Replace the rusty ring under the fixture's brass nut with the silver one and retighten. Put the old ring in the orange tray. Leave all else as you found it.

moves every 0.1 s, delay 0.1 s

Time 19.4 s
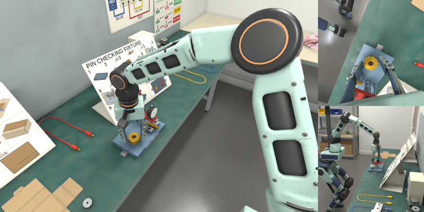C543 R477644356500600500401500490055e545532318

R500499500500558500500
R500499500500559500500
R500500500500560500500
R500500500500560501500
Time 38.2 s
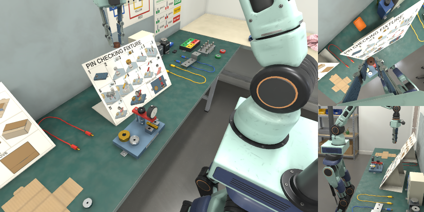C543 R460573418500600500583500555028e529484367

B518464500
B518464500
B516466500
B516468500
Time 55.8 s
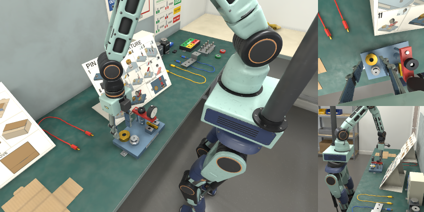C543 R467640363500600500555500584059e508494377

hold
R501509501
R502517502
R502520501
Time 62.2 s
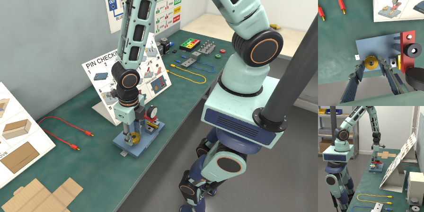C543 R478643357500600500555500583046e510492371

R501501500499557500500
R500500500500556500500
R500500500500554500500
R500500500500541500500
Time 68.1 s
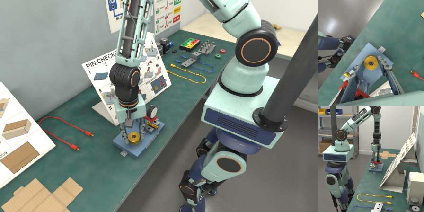C543 R478644357501600500403501474046e505501398

R500499500500559501500
R500499501500559501500
R500499501500560501500
R500499501500560501500
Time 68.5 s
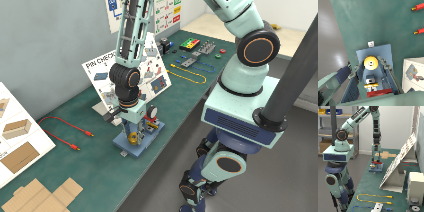C543 R478644357501600500419501559046e506497389

R500499501500559501500
R500499501500560501500
R500499501500559500500
R500499501500559500500
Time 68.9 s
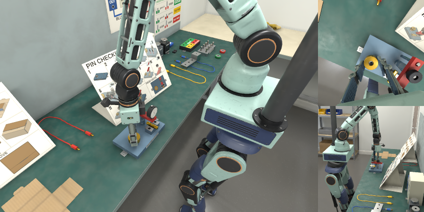C543 R478644357500600499495501600046e508494379

R500499501500560500500
R500499501500559500500
R500499500500559500500
R500499500500560500500
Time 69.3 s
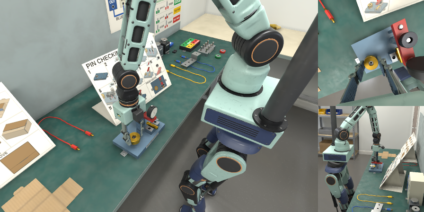C543 R478644357500600500575500566046e510493370

R500499501500560500500
R500499501500557500500
R500499501500543500500
R499499501500528500500
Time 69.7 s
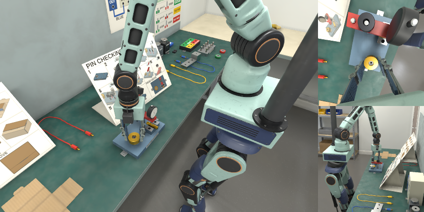C543 R478644357500600500599500486046e511493362

R499499501500520500500
R499499501500519500500
R499499501500520500500
R499499501500519500500
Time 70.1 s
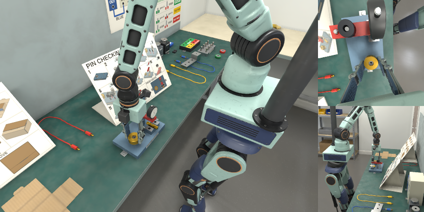C543 R479644357500600500589500455046e512493358

R499499501500514500500
R499499501500509500500e501499502
R499499501500506500500
R499499501500506500500
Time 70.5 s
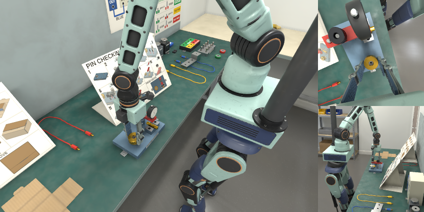C543 R479644357500600500579500438046e513493357

R499499501500506500500
R499499501500506500514
R499499501500503500508
hold
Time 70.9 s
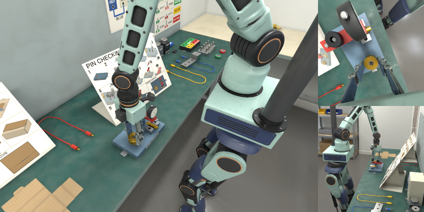C543 R478644357500600500572500431050e513493356

hold
R500500500500500500500
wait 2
R501500500500475500500
R501500499500450500500
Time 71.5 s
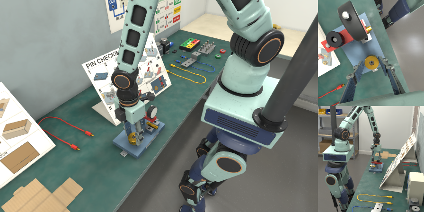C543 R478644357500600500575500434054e513493356

R500500500500440500500
R500500500500441500500
R500500500500440500500
R500500500500440500500
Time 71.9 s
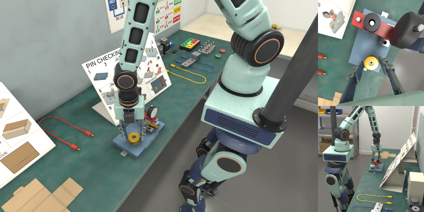C543 R478644357500600500599500516054e511492363

R500500500500441500500
R500501499500441500500
R501501499501442500500
R500500500501441500500e495503522
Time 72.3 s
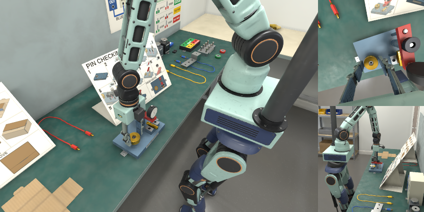C543 R478644357500600500549500587054e510493371

R500500500500441499500
R500500501500442499500
R500500500500440500500
R500500499500441500500
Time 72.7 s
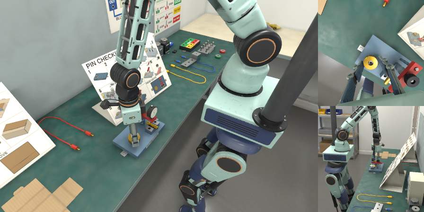C543 R478644357500600500462500592054e508494380

R500500500500442500500
R500500500500440500500
R501500500500442500500
R500500500500441500500
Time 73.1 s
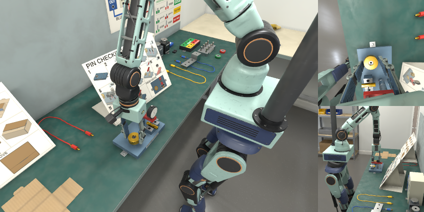C543 R478644357500600500404500528054e506497390

R500501500500442499500
R500501499500441500500
R500500499500440500500
R501500500500443500500
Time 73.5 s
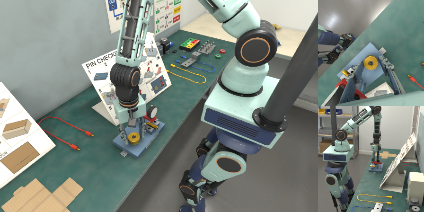C543 R478644356500600500418500443054e505502400

R500500500500457500500
R500501500500473500482e499507510
R500500500500486500500
hold
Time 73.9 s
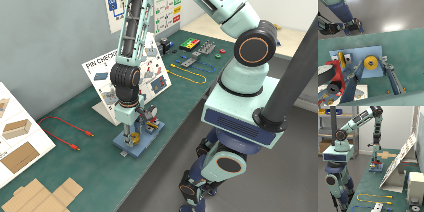C543 R478644357500600500462500408048e504505406

hold
hold
hold
hold
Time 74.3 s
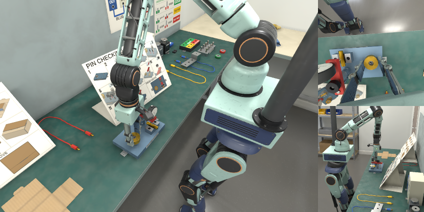C543 R478644357500600500463500407046e504506407

hold
R500500499500525500500
R500500499500550500500
R500500500500558500500
R500500500500559500500
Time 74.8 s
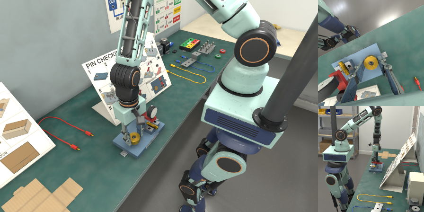C543 R478644357500600500424500435046e505504403

R500500500500559500500e503489480
R500500500500560500500
R500500500500559500500
R500500500501559500500
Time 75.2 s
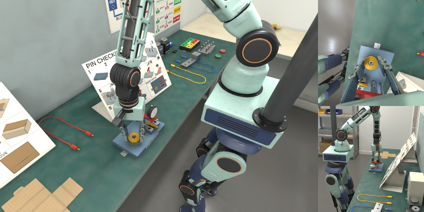C543 R478644357500600499402500519046e506499394

R500500500501559500500
R500499501500560500500
R500499501500559500500
R500499501500559500500e503495480
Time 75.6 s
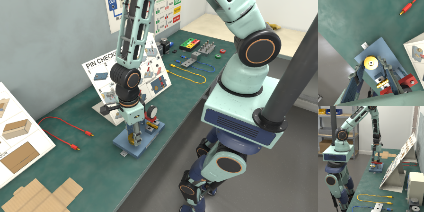C543 R478644357500600499453501588046e507495383

R500499501500559500500
R500499501500559500500
R500499501500559500500
R500499501500559500500
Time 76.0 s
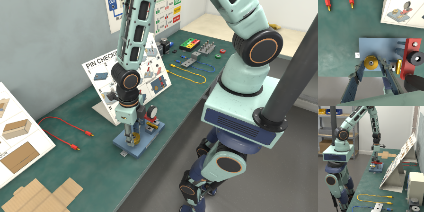C543 R478644357500600500540500592046e509493374

R500499501500559500500
R500499501500558500500
R500499501500559500500
R500499501501556500500e504500484
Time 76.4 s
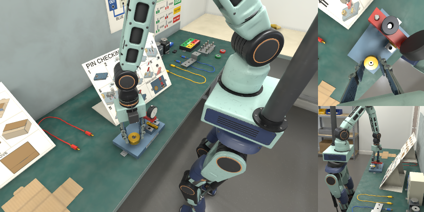C543 R478644357500600499597500526046e510493366

R500499501501542500500
R499499501500527500500
R499499501500520500500
R499499501500519500500
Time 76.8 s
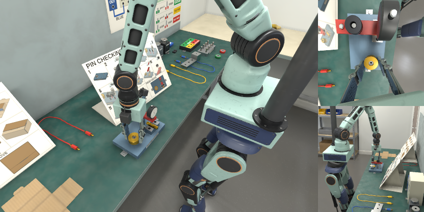C543 R479644357500600500595500469046e511493361

R499499501500519500500
R499499501500518500500
R499499501500514500500
R499499501500509500500
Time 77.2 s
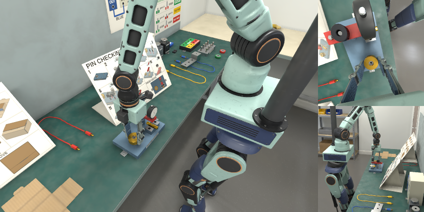C543 R479644357500600500582500443046e512493359

R499499501500506500500
R499499501500506500500
R499499501500506500500
R499499501500506500514
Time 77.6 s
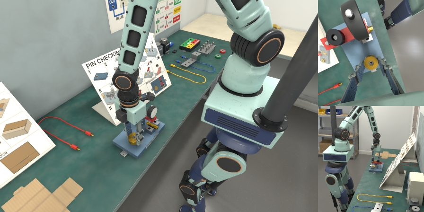C543 R479644357500600500576500435046e512493357

R499499501500504500509
hold
hold
hold
hold
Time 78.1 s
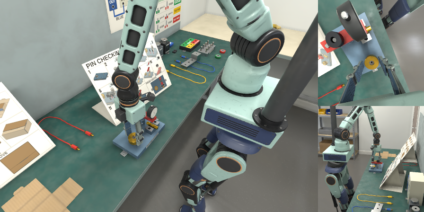C543 R478644357500600500572500431055e512493357

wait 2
R500500500500475500500
R500500500500450500500
R500500500500441500500
R500500500500441500500
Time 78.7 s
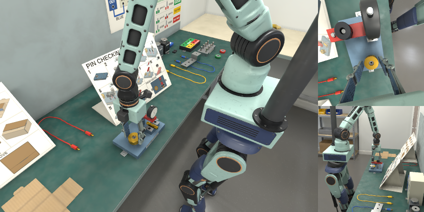C543 R478644357500600500592500461055e512493360

R500500500500440500500
R500500500500440500500
R500500499501442500500
R500500499501440500500
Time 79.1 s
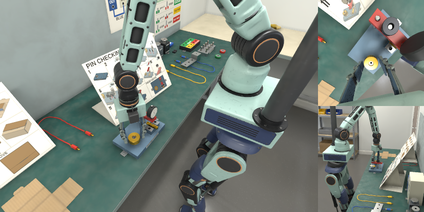C543 R478644357500600500588500548055e510493367

R500500500500441500500e495503523
R500500501500441499500
R500500500500441499500
R500500499500441500500
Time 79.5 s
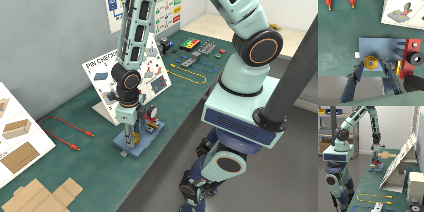C543 R478644357500600500517500599055e508494376

R500500500500441500500
R500501500500442500500
R500501500500441500500
R501500500500442499500
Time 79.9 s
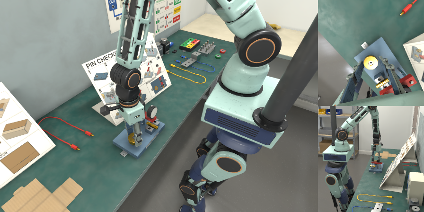C543 R478644357500600500433500575055e507496385

R501500500500442499500e496510527
R500500500500441500500
R500500499500441500500
R500500499500441500500
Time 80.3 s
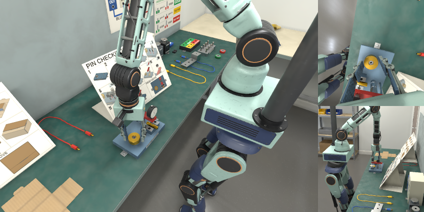C543 R478644357500600500400500495055e505500395

R500501500500441500500
R500501500500445500500e497513521
R500500499500456500500
R500500500500471500481
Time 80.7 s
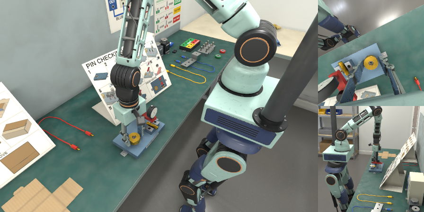C543 R478644356500600500439500420055e504505404

R500500500500487500500
R501500500500496500500
R500500499
hold
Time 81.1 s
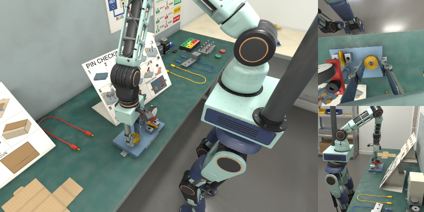C543 R478644357500600500463500407047e504506407

hold
hold
hold
R500500499500524500500
R500500499499548500500
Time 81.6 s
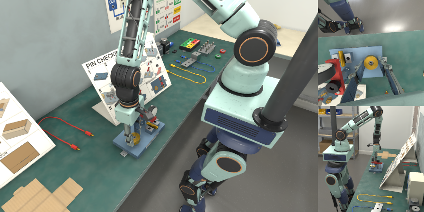C543 R478644357500600500463500407046e504506407

R500500500499557500500
R500500500500556500500
R500500500500557501500
R500500500500558501500
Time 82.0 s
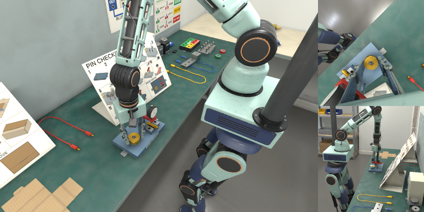C543 R478644357501600500408501460046e505502399

R500500500500557501500e504491480
R500500500500557500500
R500500500500557500500
R500500500501556500500
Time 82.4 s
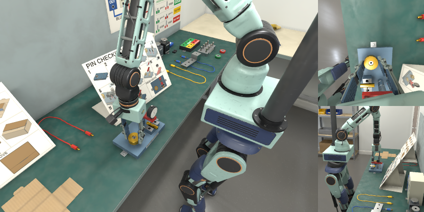C543 R478644357500600499410501544046e506498391

R500500500501556500500
R500500501500557500500
R500500501500557500500
R500500501500557500500
